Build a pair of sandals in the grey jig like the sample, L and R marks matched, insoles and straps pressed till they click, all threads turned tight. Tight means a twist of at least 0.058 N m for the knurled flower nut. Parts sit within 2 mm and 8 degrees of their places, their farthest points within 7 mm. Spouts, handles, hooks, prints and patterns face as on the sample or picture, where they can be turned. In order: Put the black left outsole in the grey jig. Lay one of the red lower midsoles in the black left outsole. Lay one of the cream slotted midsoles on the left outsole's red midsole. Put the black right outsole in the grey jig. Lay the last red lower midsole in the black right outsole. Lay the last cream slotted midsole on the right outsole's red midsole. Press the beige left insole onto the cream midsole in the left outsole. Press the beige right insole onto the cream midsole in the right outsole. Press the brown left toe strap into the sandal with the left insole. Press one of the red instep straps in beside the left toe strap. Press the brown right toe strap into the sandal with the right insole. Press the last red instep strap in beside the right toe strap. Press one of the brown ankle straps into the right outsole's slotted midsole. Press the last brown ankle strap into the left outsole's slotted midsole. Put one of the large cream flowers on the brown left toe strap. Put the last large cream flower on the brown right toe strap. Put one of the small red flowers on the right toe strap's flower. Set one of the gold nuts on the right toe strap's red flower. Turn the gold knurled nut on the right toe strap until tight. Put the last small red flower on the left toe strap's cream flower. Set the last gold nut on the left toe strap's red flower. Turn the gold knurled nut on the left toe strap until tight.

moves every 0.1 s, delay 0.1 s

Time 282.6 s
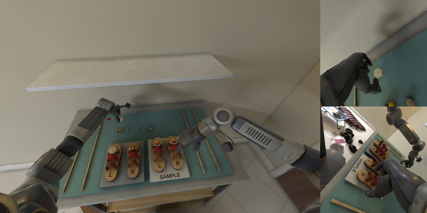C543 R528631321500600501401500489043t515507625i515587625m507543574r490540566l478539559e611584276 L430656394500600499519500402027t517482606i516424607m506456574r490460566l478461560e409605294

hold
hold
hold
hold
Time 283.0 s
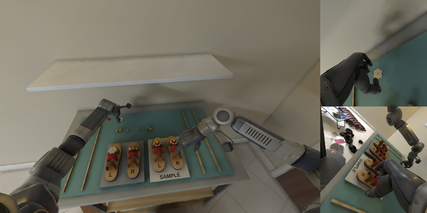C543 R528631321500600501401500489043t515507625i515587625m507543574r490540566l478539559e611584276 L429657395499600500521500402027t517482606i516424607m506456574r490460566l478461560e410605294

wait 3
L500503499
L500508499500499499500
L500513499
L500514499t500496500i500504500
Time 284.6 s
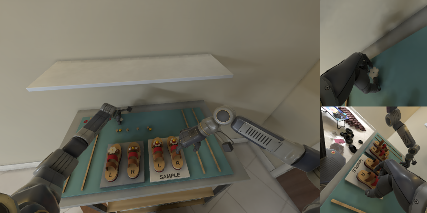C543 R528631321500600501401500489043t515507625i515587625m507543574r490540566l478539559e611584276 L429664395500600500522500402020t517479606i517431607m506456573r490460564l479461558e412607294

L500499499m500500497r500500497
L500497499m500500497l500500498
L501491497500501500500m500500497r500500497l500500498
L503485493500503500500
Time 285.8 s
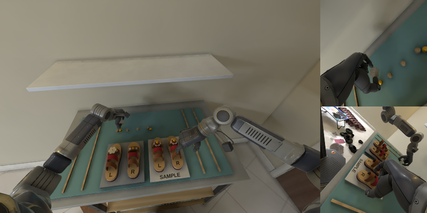C543 R528631321500600501401500489043t515507625i515587625m507543574r490540566l478539559e611584276 L440648375500600500489500401020t517478607i517430608m506455564r490458557l478459552e402611280

L520485464500518500500
L520485463499518500500e491499487
L520486463499518500500
L520486464499518500500
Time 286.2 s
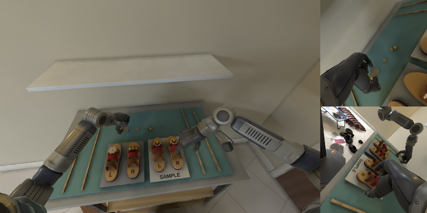C543 R528631321500600500401500489043t515507625i515587625m507543574r490540566l478539559e611584277 L448642360500600501463501407020t517477607i517430608m506455564r490458557l478459552e398612272

L520487463499518499500
L520489464499518500500
L519496466500517500500e496500491
L517503468500516500500
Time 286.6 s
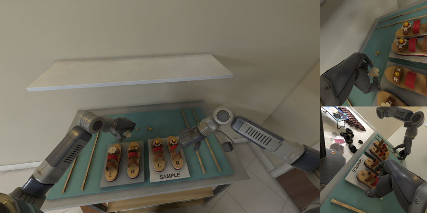C543 R528631321500600500401500489043t515507625i515587625m507543574r490540566l478539559e611584277 L457636344500600500439500420020t517477607i517430608m506455564r490458557l478459552e396613267

L513509474499513500500
L510512482499509499500
L506511490499505499500
L502508495500502500500
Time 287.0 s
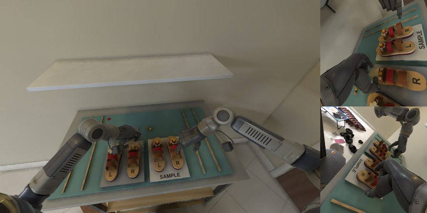C543 R528631321500600501401500489043t515507625i515587625m507543574r490540566l478539559e611584277 L463639334500600500425500434020t517477607i517430608m506455564r490458557l478459552e396615262

hold
L500501499
hold
hold
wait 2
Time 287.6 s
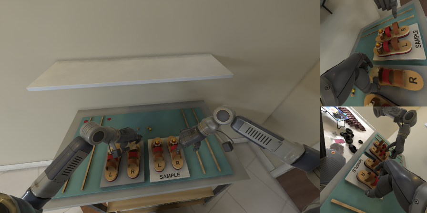C543 R528631321500600501401500489043t515507625i515587625m507543574r490540566l478539559e611584277 L464641333500600500424500435020t517477607i517430608m506455564r490458557l478459552e397615260

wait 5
L499500499
hold
hold
hold
L500500499501500499500
L500500500502501498500
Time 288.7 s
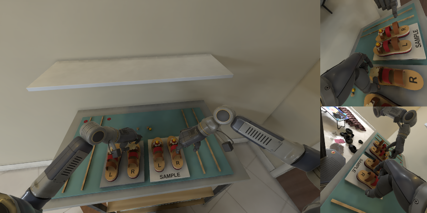C543 R528631321500600501401500489043t515507625i515587625m507543574r490540566l478539559e611584277 L463642333500600500424500435020t517477607i517430608m506455564r490458557l478459552e397615260

L500501499
L500501499t499498499i501506497r500499500
L500501499
L500502499
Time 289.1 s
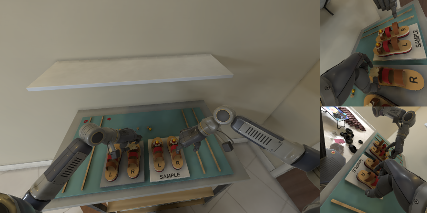C543 R528631321500600501401500489043t515507625i515587625m507543574r490540566l478539559e611584277 L463642333502600501424503436020t517478607i517431608m506455564r490458557l478459552e397616258

L500504499
L500505499
L500506499
L500506499
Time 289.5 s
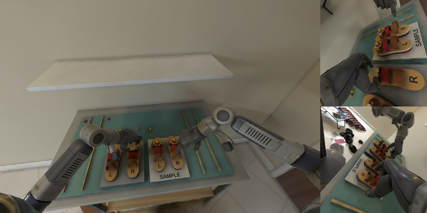C543 R528631321500600501401500489043t515507625i515587625m507543574r490540566l478539559e611584277 L463644333502600501424503436020t517478607i517431608m506455564r490458557l478459552e398617258

hold
L500501499
hold
hold
L500498499
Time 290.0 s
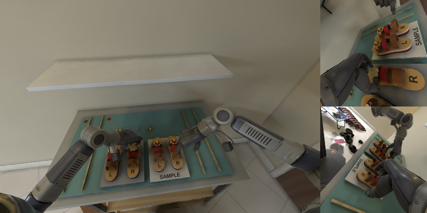C543 R528631321500600501401500489043t515507625i515587625m507543574r490540566l478539559e611584277 L463646333502600501424503436020t517478607i517431608m506455564r490458557l478459552e398617257

L500495499
L500491499
L500489499
L500490499
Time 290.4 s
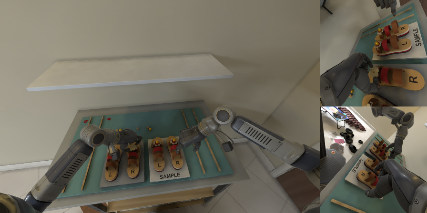C543 R528631321500600500401500489043t515507625i515587625m507543574r490540566l478539559e611584277 L463644333502600501424503436020t517478607i517431608m506455564r490458557l478459552e398617257

L500493499
hold
L500499499
hold
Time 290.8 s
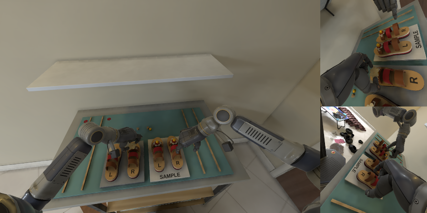C543 R528631321500600501401500489043t515507625i515587625m507543574r490540566l478539559e611584277 L463641333502600501424503436020t517478607i517431608m506455564r490458557l478459552e397616259

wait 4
L500501499501499503500
L501502499501498506500
L501502499501498505500
L501502500
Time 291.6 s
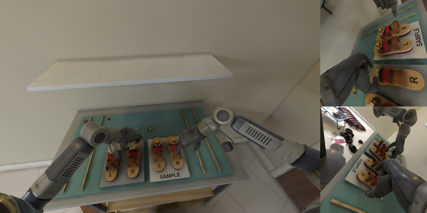C543 R528631321500600501401500489043t515507625i515587625m507543574r490540566l478539559e611584277 L464641333497600502425499434020t517478607i517431608m506455564r490458557l478459552e397616260

L500502499
L500503499
L500504499
L500505499
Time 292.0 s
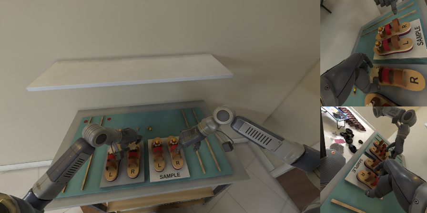C543 R528631321500600501401500489043t515507625i515587625m507543574r490540566l478539559e611584277 L464643333496600503425499434020t517478607i517431608m506455564r490458557l478459552e397616260

L500506499
L500506499
hold
hold
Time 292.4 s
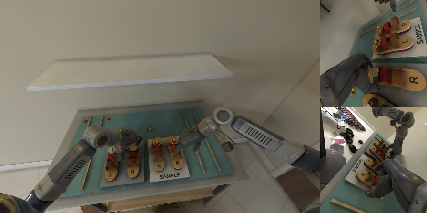C543 R528631321500600501401500489043t515507625i515587625m507543574r490540566l478539559e611584277 L464645333496600503425499434020t517478607i517431608m506455564r490458557l478459552e398617259

L500500499
hold
Lt500498499i500504499
Lt500499500i500501500
Lt500501500i500499500
Lt500503500i500498500
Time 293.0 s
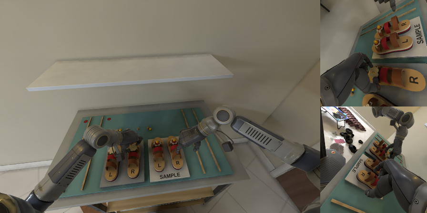C543 R528631321500600501401500489043t515507625i515587625m507543574r490540566l478539559e611584277 L464646333496600503425499434020t517478607i517431608m506455564r490458557l478459552e398617259

Lt500504500i500496500
Li499496500m500501504r500500502l500501502
Lt499501499m500500506r500500504l501503503
Lm500500506r500502506l500501505
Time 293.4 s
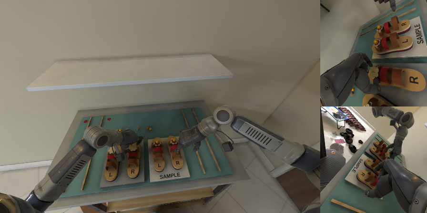C543 R528631321500600501401500489043t515507625i515587625m507543574r490540566l478539559e611584277 L464646333496600503425499434026t517482607i517427608m506456567r490458559l478460553e398617259

Lm500501505l500500504
Lt500499500m500501504r500502503
Lr500500502l501500502
Lr500500502
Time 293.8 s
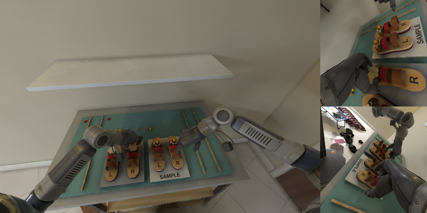C543 R528631321500600501401500489043t515507625i515587625m507543574r490540566l478539559e611584277 L464646333496600503425499434025t516481606i516426608m506457574r490460565l478460558e398617259

hold
L500499499l500500501
L499495499e496495504
L498491500t501497500i501503500
L494486503500498500500t500499500i500502499
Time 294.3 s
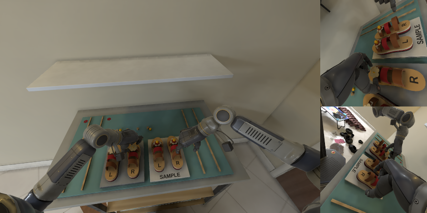C543 R528631321500600501401500489043t515507625i515587625m507543574r490540566l478539559e611584277 L463644333496600503425499434024t516481606i516426608m506457574r490460566l478461560e398617259

L487482507500495500500t500497499i500504498m500500497r500500497l501500498
L477482513500491500500t500501500i500501500m500500501r500500501l501500500
L468486519501487499500t500499500i500503500m499500500r500500499l500500499
L461493523501484499500t501499500i500500501m500500502r500500501l500500501
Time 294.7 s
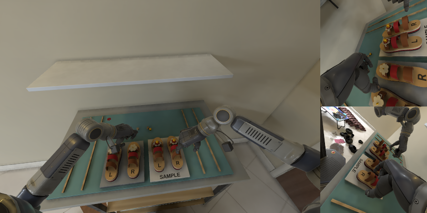C543 R528631321500600501401500489043t515507625i515587625m507543574r490540566l478539559e611584277 L456637338496600502432499427021t516479606i517429607m506457573r490460565l479461559e395614261

L457499526500482499500t500498500i500502500m500500499
L455504527500482499500t500499500i500499500m500500501r500500501e496496500
L455508527500482500500i500499500e496496501
L456510527501482500500e498497503
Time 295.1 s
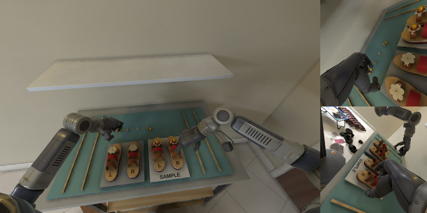C543 R528631321500600501401500489043t515507625i515587625m507543574r490540566l478539559e611584277 L437638349497600502454500411019t517477606i517430607m506457574r490460566l479461559e394612260

L457510527501482499500
L456510526501482499500
L456510526500482500500
L456510526500482500500
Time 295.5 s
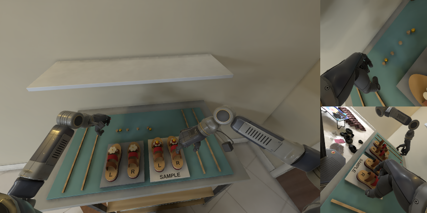C543 R528631321500600501401500489043t515507625i515587625m507543574r490540566l478539559e611584277 L418643362498600501479501402019t517477606i517429607m506457575r490460566l479461559e393611262

L456510527501482500500e498492516
L456510527501482500500e498490518
L456509527500482500500e500489522
L456509526500482500500e501487524
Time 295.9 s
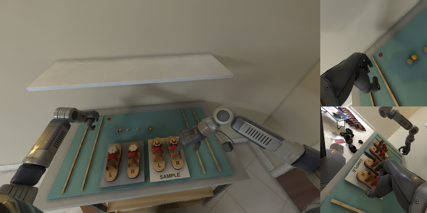C543 R528631321500600501401500489043t515507625i515587625m507543574r490540566l478539559e611584277 L399647374499600500506500400019t517477606i517429607m506457575r490460566l479461559e393608269

L457510526501482500500e503486527
L458510526501483500500e505484530
L461511525500484500500e508483532
L468511520500486500500e510484530
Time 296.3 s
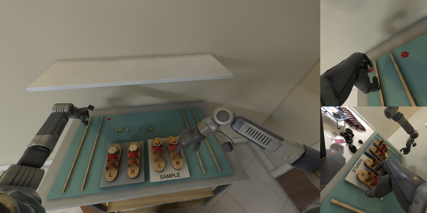C543 R528631321500600501401500489043t515507625i515587625m507543574r490540566l478539559e611584276 L380652385500600500532499405019t517477606i517429607m506457575r490460566l479461559e394602280

L476510515501489501500
L486507509501494501500
L494505503500497501500
L498503500
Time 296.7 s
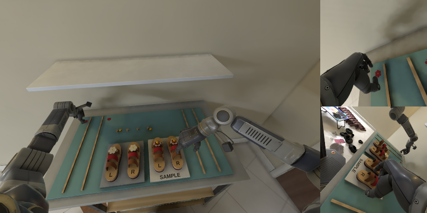C543 R528631321500600501401500489043t515507625i515587625m507543574r490540566l478539559e611584276 L371657391501600499544499410019t517477606i517429607m506457575r490460566l479461559e398596291

hold
hold
hold
hold
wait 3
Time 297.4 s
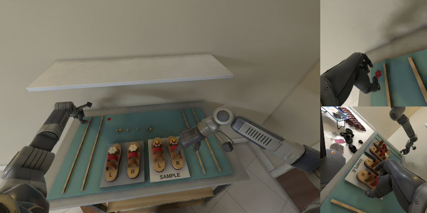C543 R528631321500600501401500489043t515507625i515587625m507543574r490540566l478539559e611584276 L370657391500600499545500411019t517477606i517429607m506457575r490460566l479461559e398596292

hold
L502498499
hold
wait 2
L501503498501500500500
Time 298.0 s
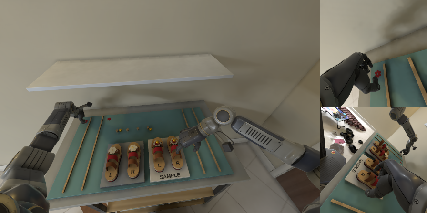C543 R528631321500600501401500489043t515507625i515587625m507543574r490540566l478539559e611584276 L371657392500600499545500411019t517477606i517429607m506457575r490460566l479461559e398596292

L501507498
L501512498
L501514499
L501511499
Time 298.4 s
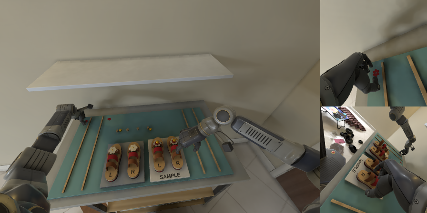C543 R528631321500600501401500489043t515507625i515587625m507543574r490540566l478539559e611584276 L371661391500600500545500411019t517477606i517429607m506457575r490460566l479461559e399597292

L500505499
hold
L501500498
Lt500496500i500504500
Lt501495500
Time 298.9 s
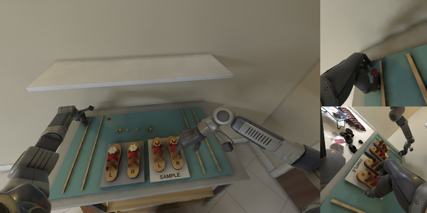C543 R528631321500600501401500489043t515507625i515587625m507543574r490540566l478539559e611584276 L371664391500600500545500411019t517477606i517429607m506457575r490460566l479461559e401598293

Li501504500
Li501504501
Li500504501
Lt500498500i500504500
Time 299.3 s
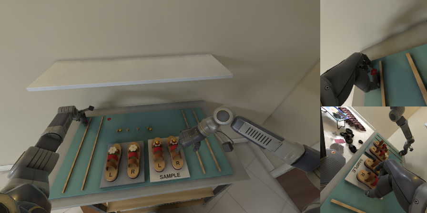C543 R528631321500600501401500489043t515507625i515587625m507543574r490540566l478539559e611584276 L371664391500600500545500411012t517472606i518434607m506457575r490460566l479461559e401598293

Lt500501500i500501500
Lt500498499i500502499m500500498r500500498l500500499
Li500503498m500500497r500500497l501500497
Lt500496499i500504499m500500497r500500497
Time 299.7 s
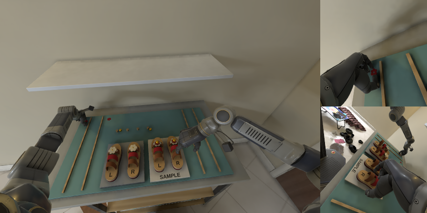C543 R528631321500600501401500489043t515507625i515587625m507543574r490540566l478539559e611584276 L371664391500600500545500411011t517472606i518436607m506457574r490460566l479461559e401598293

Lm500500497r500500497l501500497
Li501505499m500500497r500500497
Lm500500497r500500497l500500498
Lm500500497r500500497l500500498
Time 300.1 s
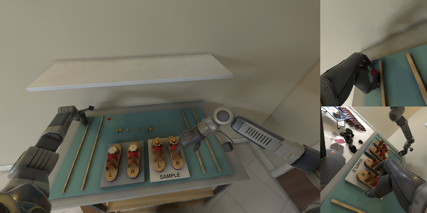C543 R528631321500600501401500489043t515507625i515587625m507543574r490540566l478539559e611584276 L371664391500600500545500411011t517472607i518436608m506457570r490460562l479461556e401598293

L500499499
L501496498m500500497r500499498l500499498
L503489497500502499500
L505482496501503499500t500498498i500503498m500499499r500498499
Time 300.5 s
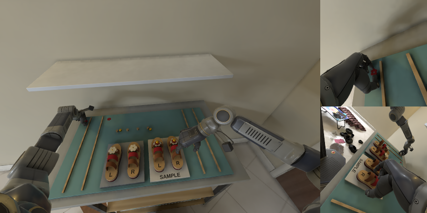C543 R528631321500600500401500489043t515507625i515587625m507543574r490540566l478539559e611584276 L371663391500600500545500411011t517472607i518436608m506457566r490460559l479460553e400598292

L511478492501506500500i500503499m500499501r500499501l500500501
L518477487500510500500m500500502
L525480483500514500500r500500502l500500502e488507479
L530484481500516500500t501499499
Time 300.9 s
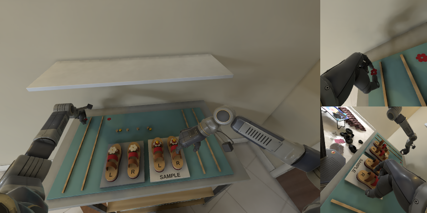C543 R528631321500600500401500489043t515507625i515587625m507543574r490540566l478539559e611584276 L376655388500600501536501407011t517471606i517435608m506456566r490459559l478460553e396600286

L533488479500518500500i501504498
L533491479500519500500t501498499
L533492478499519500500t500498499i501505498m500500499r499500499l501500499
L533492478499518499500t500497499r499499498
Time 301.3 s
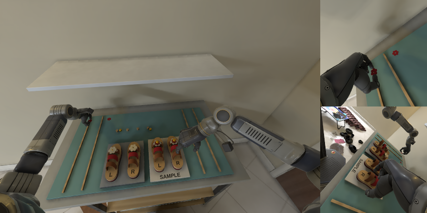C543 R528631321500600500401500489043t515507625i515587625m507543574r490540566l478539559e611584276 L389650380500600501511501401011t518472606i518435608m506456567r490459560l478460555e393605275

L533492479500518499500m500499498l500499498e498505486
L533492479500519500500e497503488
L533492479500519500500r500500499
L533492479499518499500
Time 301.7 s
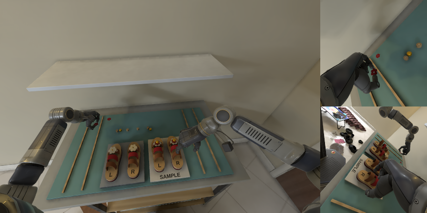C543 R528631321500600500401500489043t515507625i515587625m507543574r490540566l478539559e611584277 L403647371500600501484501401011t518472607i518436608m506455565r490458558l478459553e392608268

L532491479499518499500
L533492478500518500500
L533492478500518500500
L533491479500518499500t500498499e498498498
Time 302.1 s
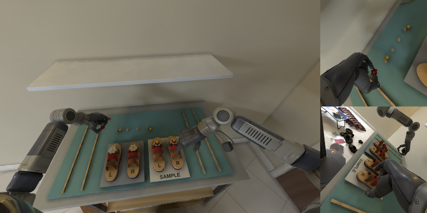C543 R528631321500600500401500489043t515507625i515587625m507543574r490540566l478539559e611584277 L417643362500600500458500409011t518472607i518436608m506455565r490458558l478459552e393610264

L532491479499518499500t500497498
L532492479499518500500
L533492479500519500500
L533491479500519500500t500499499i501503498m500500501r500500501l501501501
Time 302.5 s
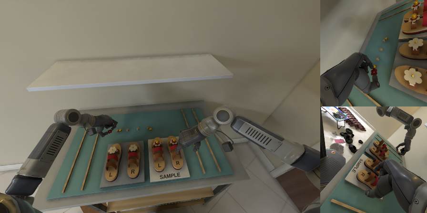C543 R528631321500600501401500489043t515507625i515587625m507543574r490540566l478539559e611584277 L431640353500600500435500424011t517472607i518436608m506455565r490458558l478459552e392610264

L532491479500518500500m500501502
L532492479500518500500i500503498r500500502l501501502
L533492478500518499500e500496509
L533494479499518499500
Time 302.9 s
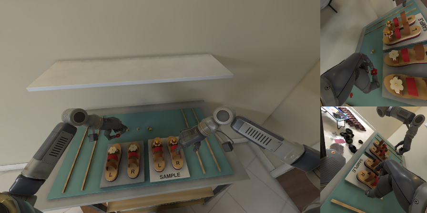C543 R528631321500600500401500489043t515507625i515587625m507543574r490540566l478539559e611584277 L445636344500600500416500445011t517472607i518436608m506456567r490458559l479460554e393610265

L531499480499517500500
L529505481500516500500
L523511484500513500500
L516514488500509500500
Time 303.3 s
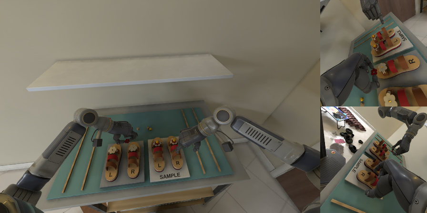C543 R528631321500600500401500489043t515507625i515587625m507543574r490540566l478539559e611584277 L459636335500600500405500469011t517472607i518435608m506456567r490458560l479460555e394610269

L509512493500505499500
L504508497
L501504499500501500500
hold
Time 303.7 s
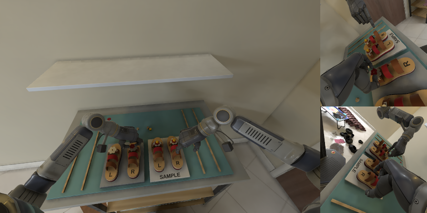C543 R528631321500600501401500489043t515507625i515587625m507543574r490540566l478539559e611584277 L464641332501600500403500478011t517472607i518435608m506456567r490458560l479460555e396612268

hold
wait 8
L499500499
hold
hold
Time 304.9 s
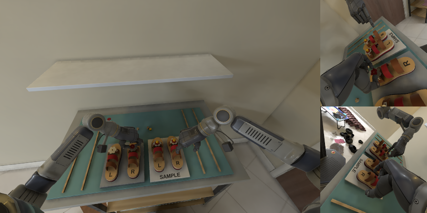C543 R528631321500600501401500489043t515507625i515587625m507543574r490540566l478539559e611584277 L463642332500600500402500478011t517472607i518435608m506456567r490458560l479460555e396612269

hold
L500500499501504500500
L500500500502508501500
L500500500502510501500
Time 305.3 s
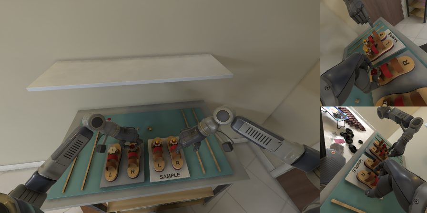C543 R528631321500600501401500489043t515507625i515587625m507543574r490540566l478539559e611584277 L463642332500600500402500482011t517472607i518435608m506456567r490458560l479460555e396612269

L500500500502510501500e497492510
L500501499501506501500
L500501499
L500502499
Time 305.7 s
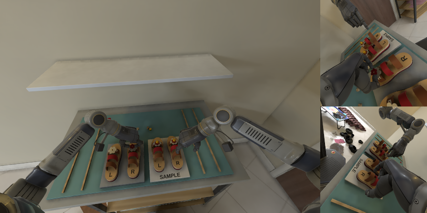C543 R528631321500600500401500489043t515507625i515587625m507543574r490540566l478539559e611584276 L463642332499600502400499493011t517472607i518435608m506456567r490458560l479460555e395610272

L500502499
L500503499
L500504499
L500505499
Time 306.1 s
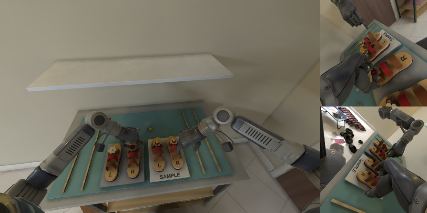C543 R528631321500600501401500489043t515507625i515587625m507543574r490540566l478539559e611584277 L463643333499600502400499493011t517472607i518436608m506456567r490458560l479460555e396610272

L500505499
hold
hold
hold
